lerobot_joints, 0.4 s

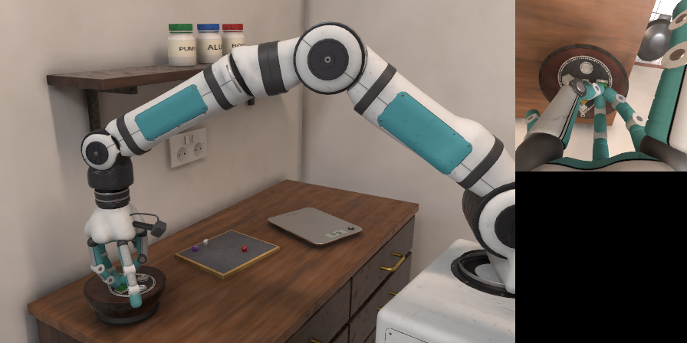R joints -28 44 74 0 62 -22, 636 307 89, 0 0 -100, 64 77 0, 0, tips 0 -6 144, 110 -36 131, 6 6 146, -7 6 145, -108 -35 133. Torso joints 623. Base. Camera -101 784 540, 62 -74 -28, -77 -64 -1
{"j1.pos": -28.0, "j2.pos": 44.2, "j3.pos": 73.5, "j4.pos": -0.1, "j5.pos": 62.1, "j6.pos": -22.1, "grip.pos": 0, "thumb_x.pos": 0.0, "thumb_y.pos": -6.3, "thumb_z.pos": 144.1, "index_x.pos": 109.8, "index_y.pos": -35.7, "index_z.pos": 131.5, "middle_x.pos": 6.3, "middle_y.pos": 6.0, "middle_z.pos": 145.6, "ring_x.pos": -6.6, "ring_y.pos": 5.9, "ring_z.pos": 145.5, "little_x.pos": -108.3, "little_y.pos": -35.2, "little_z.pos": 133.4, "t1.pos": 623.1, "forward.pos": 0.0, "left.pos": 0.0, "turn_left.pos": 0.0}

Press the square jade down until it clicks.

{"j1.pos": -28.1, "j2.pos": 45.9, "j3.pos": 73.5, "j4.pos": -0.1, "j5.pos": 60.6, "j6.pos": -21.9, "grip.pos": 2, "thumb_x.pos": 0.0, "thumb_y.pos": -10.5, "thumb_z.pos": 147.4, "index_x.pos": 112.7, "index_y.pos": -36.5, "index_z.pos": 128.3, "middle_x.pos": 5.9, "middle_y.pos": 7.6, "middle_z.pos": 146.5, "ring_x.pos": -6.0, "ring_y.pos": 7.8, "ring_z.pos": 146.5, "little_x.pos": -113.3, "little_y.pos": -36.8, "little_z.pos": 129.5, "t1.pos": 622.7, "forward.pos": -0.2, "left.pos": -0.2, "turn_left.pos": 0.0}
